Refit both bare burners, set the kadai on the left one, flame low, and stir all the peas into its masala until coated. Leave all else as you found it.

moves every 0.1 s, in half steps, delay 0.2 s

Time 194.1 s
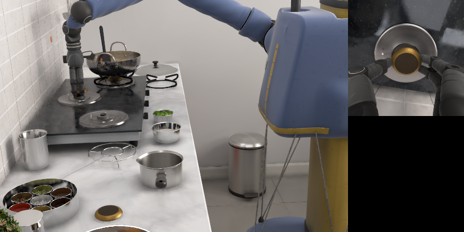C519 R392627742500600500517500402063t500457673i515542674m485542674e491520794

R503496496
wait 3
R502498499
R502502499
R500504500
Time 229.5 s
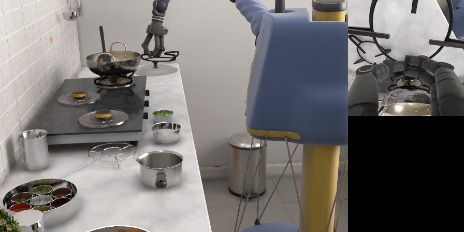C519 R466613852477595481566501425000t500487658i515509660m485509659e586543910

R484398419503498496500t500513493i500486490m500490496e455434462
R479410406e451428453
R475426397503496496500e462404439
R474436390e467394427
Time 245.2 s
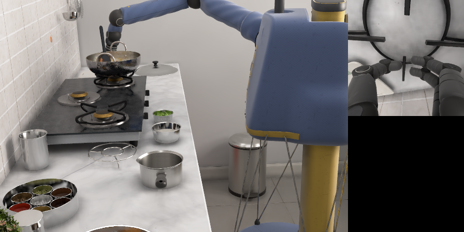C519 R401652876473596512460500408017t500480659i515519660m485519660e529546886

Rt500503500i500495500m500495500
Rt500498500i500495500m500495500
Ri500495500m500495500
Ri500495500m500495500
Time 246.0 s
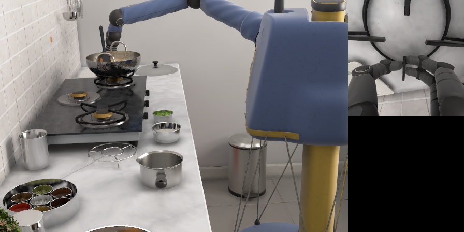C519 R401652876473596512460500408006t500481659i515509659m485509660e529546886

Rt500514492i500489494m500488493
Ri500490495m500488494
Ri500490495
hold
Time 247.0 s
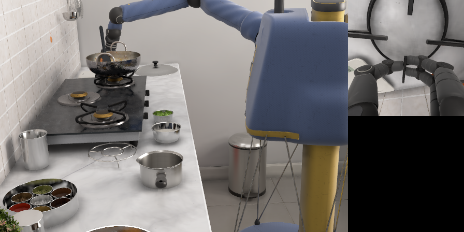C519 R401647876472595512460500408000t500485657i515508660m485507658e530544886

R501486497
hold
hold
R504496498499500498500t500513493i500488492
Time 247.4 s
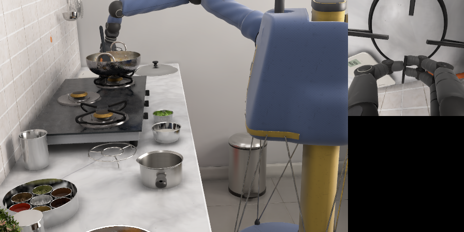C519 R401640876472595512460500408000t500485658i515508660m485507658e530540885

R504490500
R511468508
R522442518i500487491m500490496
R539420535
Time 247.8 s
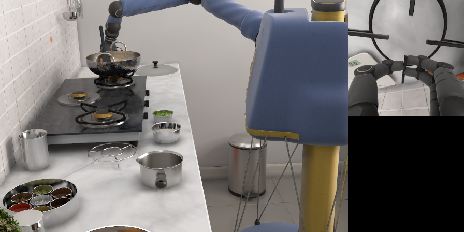C519 R401640877473596512460500408000t500485658i515508660m485507658e531540885

R553406550e552466520
R565402557e560466522
R570400553e561470522
R571400546e561468517
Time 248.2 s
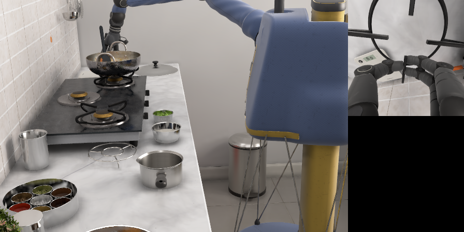C519 R409625884472595512460500408000t500485658i515508660m485507659e540534889

R573396536e560466514
R572392512e555466509
R571390486e549462501
R563394455e536458492
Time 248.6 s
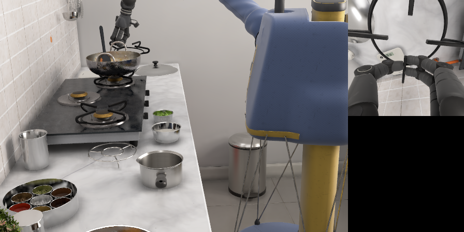C519 R424605895472595512460499408000t500485658i515508660m485507659e556527894

R551402427e525446477
R536414403e513432463
R524426389500498496500e508412443
R514440380499492494500e501402428
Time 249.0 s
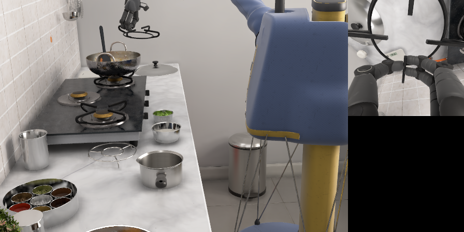C519 R437583887472595512460499408000t500485658i515508660m485507659e567517893

R506450373501488493500e489422435
R499460372499484494500i500487490e475442439
R491468371499482494500e474442432
R484474370499480494500e465450432
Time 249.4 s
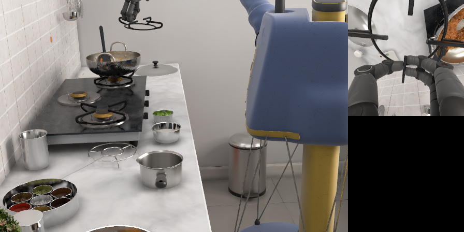C519 R441570862473596511465501406000t500485658i515508660m485507659e568499880

R482476369499478494500e455464439
R479482368499476494500e448476443
R475486370499474494500e446480442
R473490369499474494500e442484439
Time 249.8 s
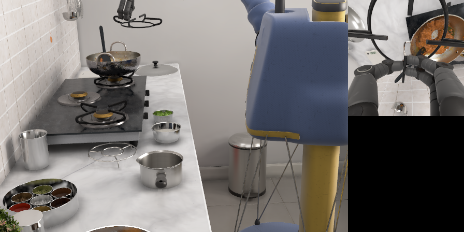C519 R438565835475597508479503402000t500485658i515508659m485507659e562487866

R471494370499474494500e439488438
R469496371497472495500e438492436
R467498372497472495500e439494434
R466502374497472495500e438498430
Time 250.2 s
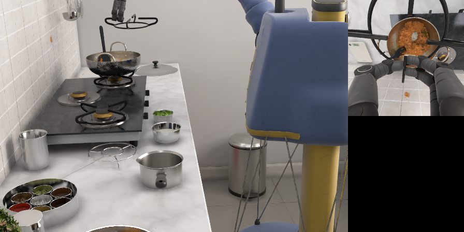C519 R432564808478597505498504400000t500485658i515508659m485507659e550482851

R465506375498470496500e437502428
R462508374498470496500e435506425
R460512375498472496500e434510423
R458516376498472496500e435514420
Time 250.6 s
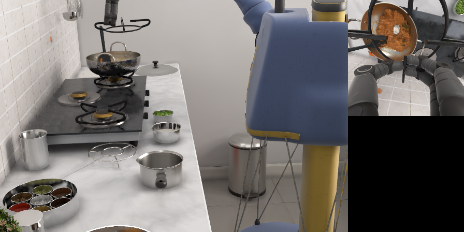C519 R424565780481598500519503402000t500485658i515508659m485507659e537481835

R456522379498472496500e436520417
R453526383497472499500e430534423
R448534387497472499500
R444544396497474499500t500513493i500486489m500491496
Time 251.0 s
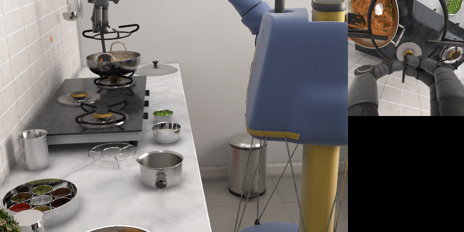C519 R415569754485599495540502408000t500485658i515508659m485507659e524483817

R439556405497476499500
R434574427497476499500
R431588453498476501500
R432598484498478501500e442570472
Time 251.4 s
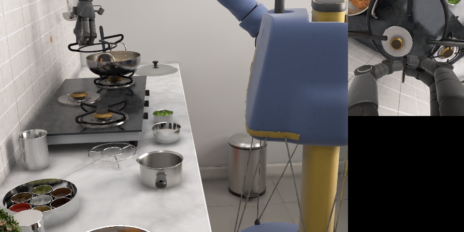C519 R402579731487599491557500418000t500485658i515507659m485507659e509492799

R442600508498482501500e449566491
R459588520498486501500e459560506
R472574520499490503500e468550513
R480562518499492503500e476542514
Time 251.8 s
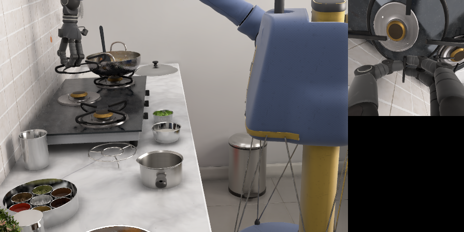C519 R388600726490599488570498428000t500485658i515507659m485507659e497505791

R487556515501494502500
R494550510500496500500
R497542504500496500500
R499522503
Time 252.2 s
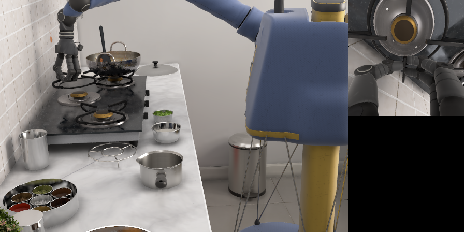C519 R382615730490599486575498433000t500485658i515507659m485507659e491513794

hold
hold
R504496498
hold
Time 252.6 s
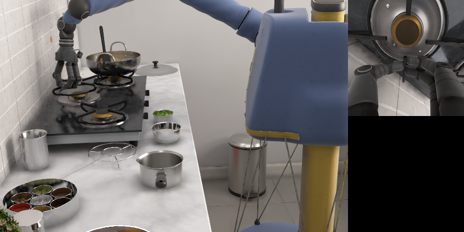C519 R382622730491598485576498435000t500485658i515507659m485507659e490517795

hold
hold
hold
hold
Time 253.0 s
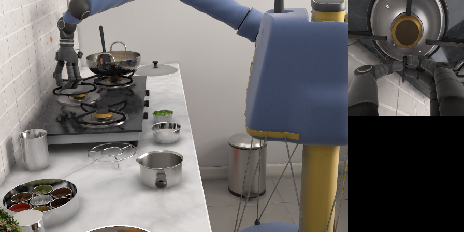C519 R382622731490598486576498435000t500485658i515507659m485507659e490517796

hold
R502498499
hold
hold
hold
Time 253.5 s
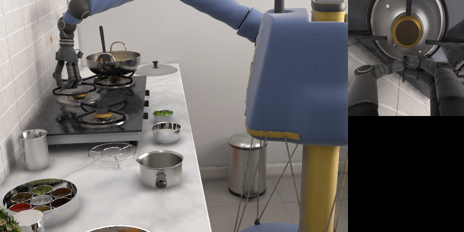C519 R382622731490598486576498435000t500485658i515507659m485507659e490517796

R503508496504504503500
R501522497505508506500
R502528499503510507500
R500524500503510507500
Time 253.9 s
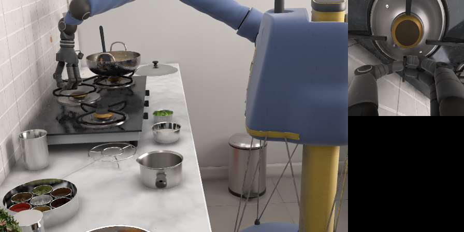C519 R382624731489598487574500433000t500485658i515507659m485507659e489517796

R502514499
R503502496501502502500
hold
hold
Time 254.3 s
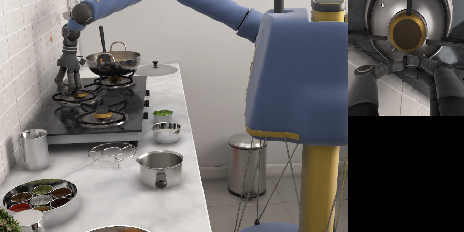C519 R381629731484598489571504429000t500485658i515507659m485507659e489519798

hold
R501500497
R501506497
R502508499
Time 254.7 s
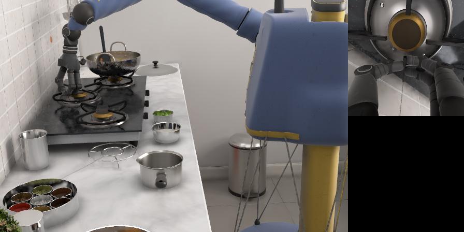C519 R381629731483598489570504429000t500485658i515507659m485507659e489519799

R504508498
R501496497
R501494497
hold
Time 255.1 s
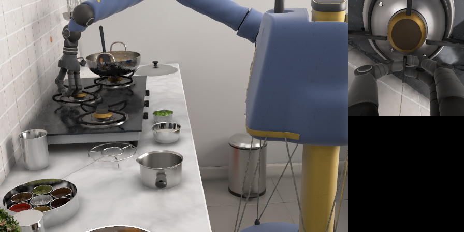C519 R381630731483598489570504429000t500485658i515507658m485507658e488520800

hold
hold
hold
R504498498t500508496i500492494m500495498
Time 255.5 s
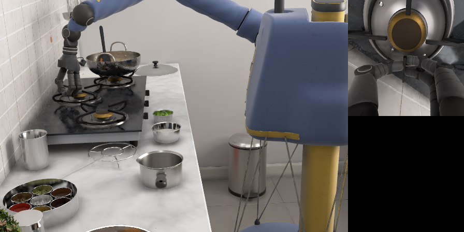C519 R381630731483598489570504429000t500485658i515507659m485507659e488520799

Rt500501499i500498499m500499500
Rt500499500i500501500m500501500
Rt500498500i500502500m500502500
Rt500497500i500503500m500503500
Rt500494500i500508499m500509500
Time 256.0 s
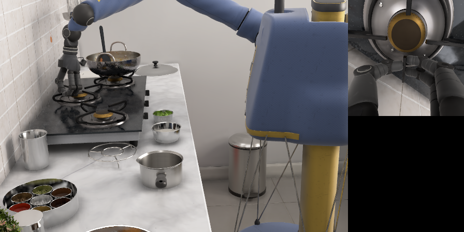C519 R381629731483598489570504429003t500483659i515509659m485508659e488520799

Rt500489500i500513500m500515500
Rt500494500m500512501
Rt500498500i500507501
hold
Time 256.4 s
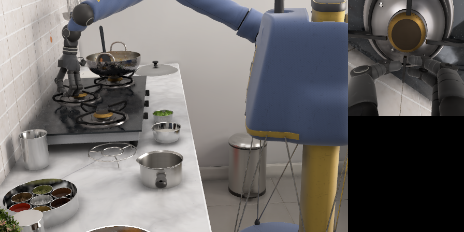C519 R381630731484598489570504429018t500476659i515516659m485517659e488520799

Rt500501500
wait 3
R501490497
R501470497
R501454497
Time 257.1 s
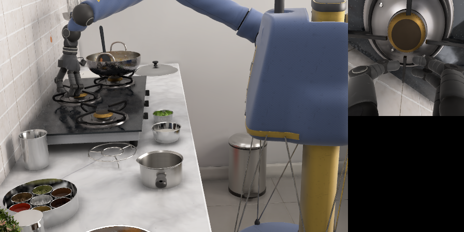C519 R381630731484598489570504429026t500475659i515523660m485524660e488520799

R504450498
R501462497
R501478497
R501494497
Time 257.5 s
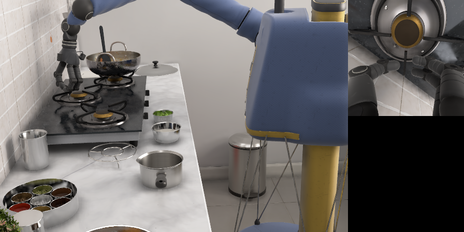C519 R381622731484598489570504429026t500475659i515523660m485524660e490516798

hold
hold
Rt500499502i500502502m500501502
Rt500488511i500513511m500513511
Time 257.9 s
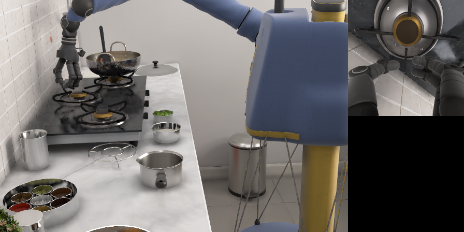C519 R381620731484598489570504429026t500475659i515523660m485524660e491515798

Rt500468519i500536519m500536519
Rt500447517i500554516m500554516
Rt500452508i500547507m500547507
hold
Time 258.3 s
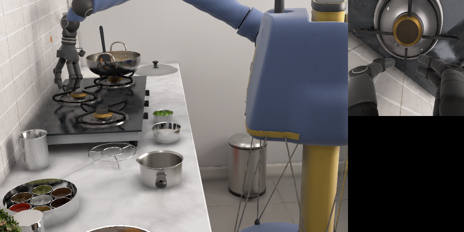C519 R381620731484598489570504429073t500453675i515547676m485548677e491515798

Rt500484496i500515497m500515497
Ri500508498
Ri500505499
R504488500t500506500i500493500m500493500
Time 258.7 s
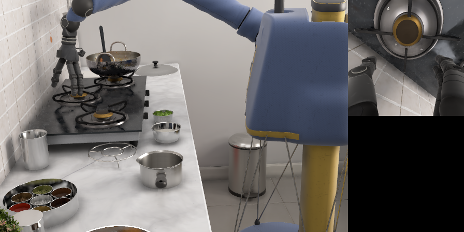C519 R381620731484598489570504429152t500411678i515587679m485588679e491515798

R513464509t500512500i500487500m500488500
R527442525t500512500m500489500
R548428546498502501500t500509499i500489499m500490499e540454552
R563424563495504498500t500506500i500488500m500489500e552450577
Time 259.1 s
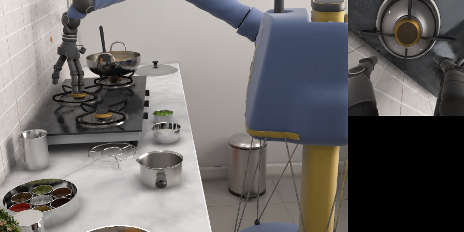C519 R383615733483598489570504429139t500418677i515579678m485580679e492513799

R574426576491510495500t500506500i500488500m500489500
R576434579488514494500t500506500i500487500m500488500
R576442581485518492500t500507500i500488500m500489500
R578444585482520491500t500508500i500488500m500488500
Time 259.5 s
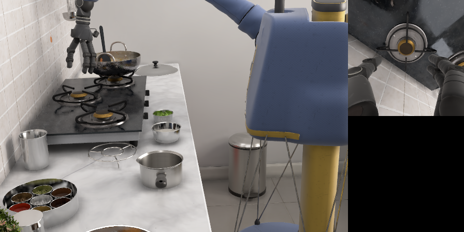C519 R397600747483597485566500425117t500427677i515565678m485567678e504502816

R580448588480522490500t500508500i500488500m500488500e570506624
R580450588478522486500t500509500i500488500m500488500e575512619
R580456588477524484500t500509500i500488500m500488500e573524616
R578462593477526484500t500510500i500488500m500488500e578534616
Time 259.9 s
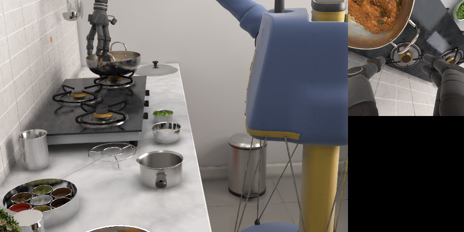C519 R414588765485595474554486417093t500436677i515551678m485552678e520501844

R577468596479526484500t500510500i500495500m500488500e579540611
R576474599478524482500t500509500i500495500m500495500e579546604
R575482601477524480500t500511500i500496500m500496500e580550597
R571492606477522480500t500512500e580554588
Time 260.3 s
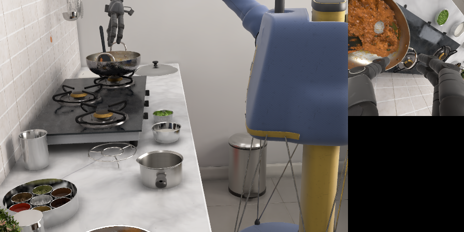C519 R430581786488591461535467412068t500448677i515539678m485538678e538507869

R565500608480522481500t500502500i500498500m500497500e577556578
R560512611482520480500t500510498i500491498m500490498e570556568
R549524612482518480500t500502500i500499500m500499500e561552557
R530530614484516481500t500513497i500493498m500493498
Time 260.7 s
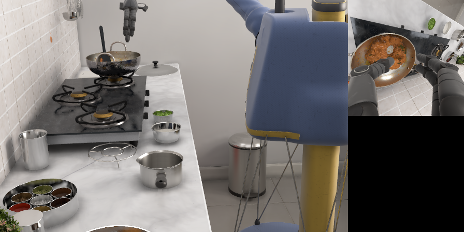C519 R445579809491585448515450415055t500458677i515536678m485536678e557518889

R503528618487514482500t500501501i500504501m500504501
R471512611489510487500
R440490597494508492500t500496501m500505501e443466461
R417474577499504494500
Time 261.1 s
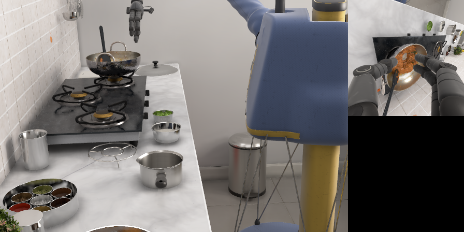C519 R449585834495579439498439421044t500466676i515532677m485532678e567527899

R408472553
R419488530
R449512509503500501500
R478524495
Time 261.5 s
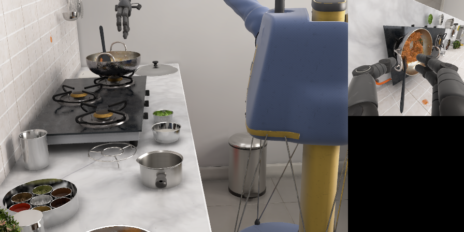C519 R432581850496577437494437423050t500463677i515535678m485535678e552519887

R495516494
hold
hold
hold
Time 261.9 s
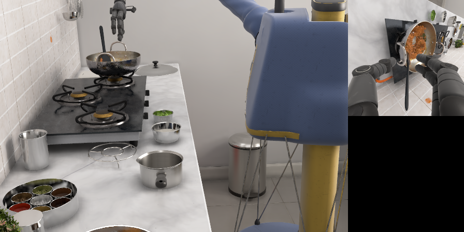C519 R427585851496578437494437422050t500463677i515535678m485535678e544519883

hold
hold
R503516483500502500500
R506534466
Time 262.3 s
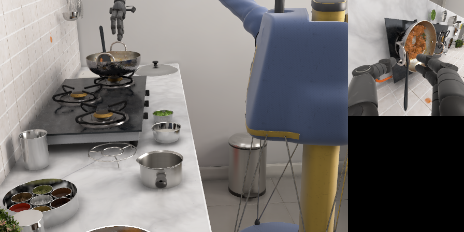C519 R427585850496578438495437422050t500463677i515535678m485535678e544519883

R505544464500502500500
R502542468
R501542471
R501542475e501534517
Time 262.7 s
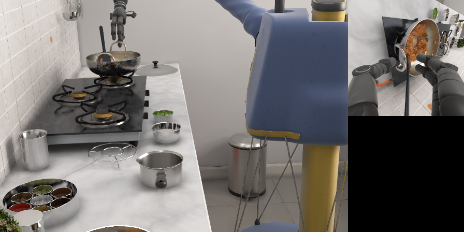C519 R427593845496578438493438422050t500463677i515535678m485535678e546526888

R501538479e500528513
R504534485e499526512
R503532488
R501530488
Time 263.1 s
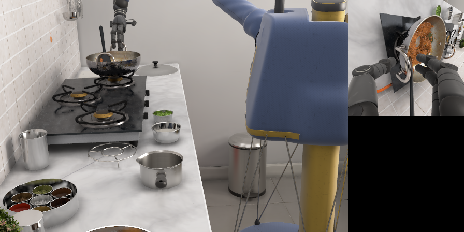C519 R427602840496578438493438422050t500463677i515535678m485535678e546532891

R501528488
R502526490
R502516495
hold
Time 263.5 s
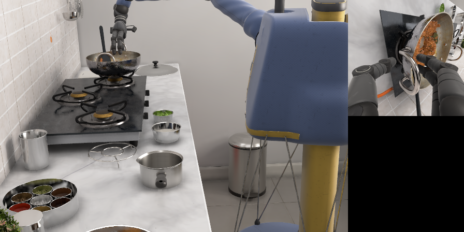C519 R427609838496578438493437422050t500463677i515535678m485535678e546537893

hold
hold
Rt500505500i500495500m500495500
hold
Rt500505500i500495500m500495500
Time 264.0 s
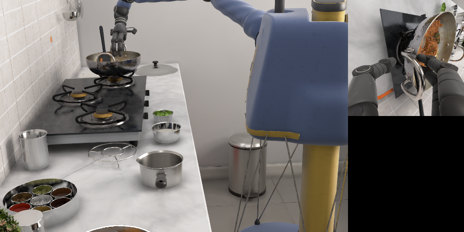C519 R427611838495578438493437422050t500463677i515535678m485535678e546538894

Rt500505500i500495500m500495500
Rt500505500i500495500m500495500
Rt500505500i500495500m500495500
Rt500505500i500495500m500495500
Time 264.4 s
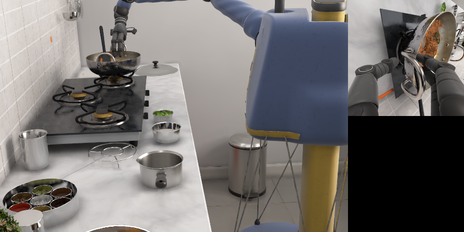C519 R427611838495578438493437422036t500470677i515529678m485529678e546538894

Rt500505500i500495500m500495500
Rt500505500i500495500m500495500
Rt500505500i500495500m500495500
Rt500505500i500495500m500495500
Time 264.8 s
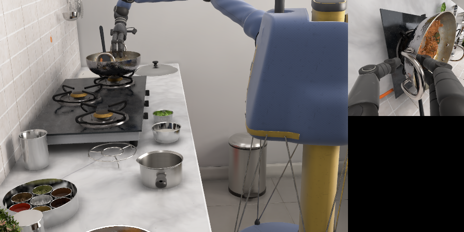C519 R427611838495578438493437422024t500476676i515523678m485523678e546538894

Rt500505500i500495500m500495500
Rt500505500i500495500m500495500
Rt500505500i500495500m500495500
Rt500505500i500495500m500495500
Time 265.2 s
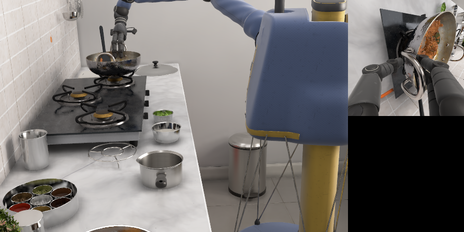C519 R427611838495578438493437422012t500482676i515517678m485517678e546538894

Rt500505500i500495500m500495500
Rt500499500i500495500m500495500
Rt500499500i500499500m500498500
Rt500512495i500492496m500492496
